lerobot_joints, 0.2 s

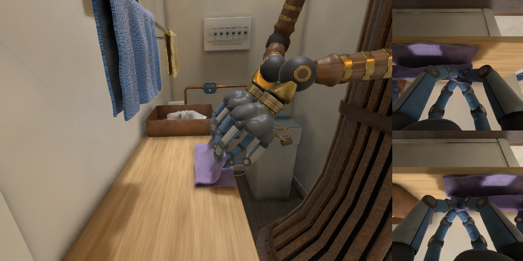R joints 72 27 -141 105 -22 -74 34, 480 -18 928, 63 0 -78, 55 71 44, 9, tips 0 -15 176, 14 -2 176, -1 13 175, -15 0 176. L joints 5 -29 -15 112 -15 -46 -32, 480 147 927, 62 0 -78, -56 70 -44, 8, tips 0 16 177, 14 3 176, 0 -11 175, -11 -1 174. Torso joints 667. Base. Camera 534 632 1202, 3 -93 -36, -100 -2 -3
{"right_j1.pos": 71.5, "right_j2.pos": 27.0, "right_j3.pos": -141.3, "right_j4.pos": 105.5, "right_j5.pos": -21.6, "right_j6.pos": -73.9, "right_j7.pos": 33.5, "right_grip.pos": 5, "right_thumb_x.pos": 0.0, "right_thumb_y.pos": -15.4, "right_thumb_z.pos": 176.0, "right_index_x.pos": 13.7, "right_index_y.pos": -1.8, "right_index_z.pos": 176.0, "right_middle_x.pos": -0.8, "right_middle_y.pos": 13.1, "right_middle_z.pos": 175.0, "right_ring_x.pos": -14.7, "right_ring_y.pos": 0.4, "right_ring_z.pos": 175.8, "left_j1.pos": 5.3, "left_j2.pos": -28.7, "left_j3.pos": -15.1, "left_j4.pos": 111.8, "left_j5.pos": -14.9, "left_j6.pos": -46.0, "left_j7.pos": -32.4, "left_grip.pos": 4, "left_thumb_x.pos": 0.0, "left_thumb_y.pos": 16.2, "left_thumb_z.pos": 177.4, "left_index_x.pos": 14.4, "left_index_y.pos": 2.8, "left_index_z.pos": 176.4, "left_middle_x.pos": -0.4, "left_middle_y.pos": -11.5, "left_middle_z.pos": 174.8, "left_ring_x.pos": -11.0, "left_ring_y.pos": -0.9, "left_ring_z.pos": 174.3, "t1.pos": 667.2, "forward.pos": 0.0, "left.pos": 0.0, "turn_left.pos": 0.0}

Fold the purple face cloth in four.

{"right_j1.pos": 67.6, "right_j2.pos": 29.0, "right_j3.pos": -144.3, "right_j4.pos": 103.5, "right_j5.pos": -26.8, "right_j6.pos": -73.7, "right_j7.pos": 42.5, "right_grip.pos": 0, "right_thumb_x.pos": 0.0, "right_thumb_y.pos": -9.5, "right_thumb_z.pos": 172.8, "right_index_x.pos": 2.0, "right_index_y.pos": 0.0, "right_index_z.pos": 169.4, "right_middle_x.pos": 0.2, "right_middle_y.pos": 4.1, "right_middle_z.pos": 169.9, "right_ring_x.pos": -3.4, "right_ring_y.pos": 0.2, "right_ring_z.pos": 169.5, "left_j1.pos": 5.9, "left_j2.pos": -31.8, "left_j3.pos": -14.8, "left_j4.pos": 109.6, "left_j5.pos": -17.6, "left_j6.pos": -36.4, "left_j7.pos": -30.6, "left_grip.pos": 0, "left_thumb_x.pos": 0.0, "left_thumb_y.pos": 7.8, "left_thumb_z.pos": 172.5, "left_index_x.pos": 1.7, "left_index_y.pos": 0.2, "left_index_z.pos": 168.8, "left_middle_x.pos": 0.3, "left_middle_y.pos": -1.2, "left_middle_z.pos": 168.8, "left_ring_x.pos": -2.0, "left_ring_y.pos": 0.0, "left_ring_z.pos": 169.8, "t1.pos": 666.7, "forward.pos": -0.1, "left.pos": 0.0, "turn_left.pos": 0.0}
